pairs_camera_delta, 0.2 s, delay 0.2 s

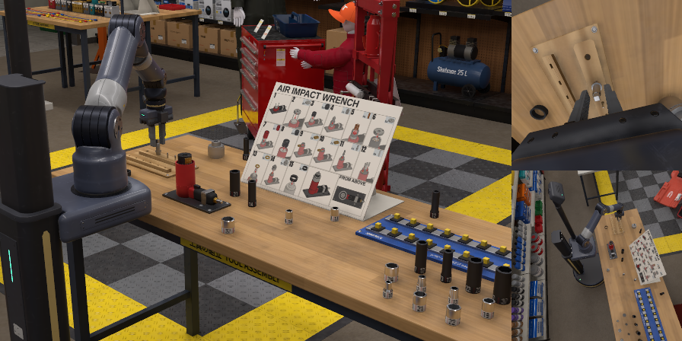R -339 -99 2632, 1 95 32, 68 -24 69, 30. Base. Camera 833, 0 -95 -33

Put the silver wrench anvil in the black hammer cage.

position x=+0 y=+8 z=+2 rotation rx=+0.1 ry=+0.0 rz=+0.0 | base forward=+0 left=+0 turn_left=+0.0
